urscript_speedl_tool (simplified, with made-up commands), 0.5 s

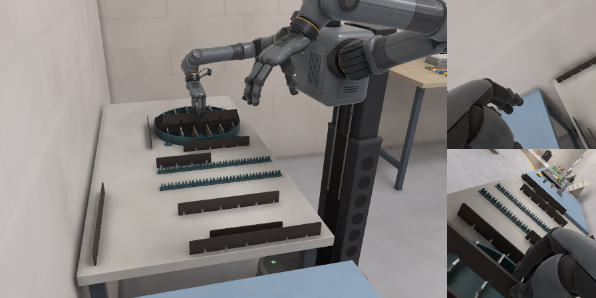R -104 603 1614, 1 100 -6, 28 -6 -96, 0, tips 16 40 123, 24 55 124, 6 54 125, -14 42 56. L 109 271 845, 0 100 -1, 91 1 41, 96, tips 17 13 122, 29 -106 123, 6 -107 125, -18 -107 121. Base. Camera 725, 0 44 90, 100 0 0

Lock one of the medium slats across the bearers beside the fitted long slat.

right: speedl(in_tool([0.000, -0.005, 0.023, 0.00, 0.00, 0.00]), a=5)
right: rq_move(255)
right: set_thumb([0.000, 0.000, 0.000])
right: set_index([0.000, 0.000, 0.000])
right: set_middle([0.000, 0.000, 0.000])
right: set_ring([0.000, 0.000, 0.000])
left: speedl(in_tool([0.000, 0.000, 0.000, 0.00, 0.00, 0.00]), a=5)
left: rq_move(0)
left: set_thumb([0.000, 0.000, 0.000])
left: set_index([0.000, 0.000, 0.000])
left: set_middle([0.000, 0.000, 0.000])
left: set_ring([0.000, 0.000, 0.000])
set_base([0.000, 0.000, 0.000])
